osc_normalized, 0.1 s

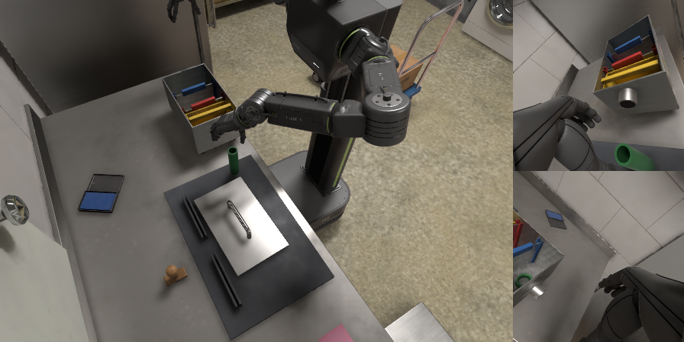R 401 -374 291, 0 0 -100, 100 0 0, 81, tips 13 -10 103, 18 89 104, 3 90 105, -11 90 102, -24 88 86. L 484 136 189, 0 -1 -100, -62 78 -1, 62, tips 12 -2 104, 18 -77 105, 3 -76 105, -11 -77 102, -23 -78 91. Base. Camera 727 730 934, -28 -49 -82, -87 49 0

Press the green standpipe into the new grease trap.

[0.000, 0.000, 0.000, 0.000, 0.000, 0.000, -1.00, 0.000, 0.000, 0.000, 0.000, 0.000, 0.000, 0.000, 0.000, 0.000, 0.000, 0.000, 0.000, 0.000, 0.000, 0.000, 0.000, 0.000, 0.000, 0.000, 0.000, 0.000, -0.54, 0.000, 0.000, 0.000, 0.000, 0.000, 0.000, 0.000, 0.000, 0.000, 0.000, 0.000, 0.000, 0.000, 0.000, 0.000, 0.000, 0.000, 0.000]
